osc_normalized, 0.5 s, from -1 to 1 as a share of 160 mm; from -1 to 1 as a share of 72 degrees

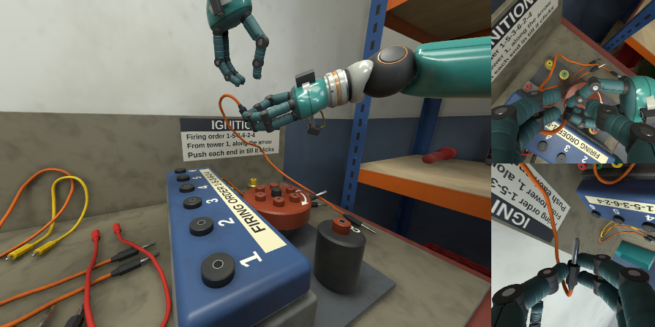R 567 -48 1088, 41 88 -26, -82 22 -53, 8, tips 0 -13 145, 12 12 146, -12 12 146. L 587 -38 1175, 22 -33 -92, -58 -80 15, 27, tips 0 23 146, 12 -22 147, -12 -22 147. Base. Head -4 13. Camera 201 -7 1071, 97 -7 -23, -7 -100 0

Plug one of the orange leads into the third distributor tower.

[0.013, 0.028, 0.010, 0.010, -0.056, 0.016, 1.00, 0.000, 0.000, 0.000, 0.000, 0.000, 0.000, 0.000, 0.000, 0.000, 0.000, 0.000, 0.000, 0.000, 0.000, 0.000, 0.57, 0.000, 0.000, 0.000, 0.000, 0.000, 0.000, 0.000, 0.000, 0.000, 0.000, 0.000, 0.000, 0.000, 0.000]
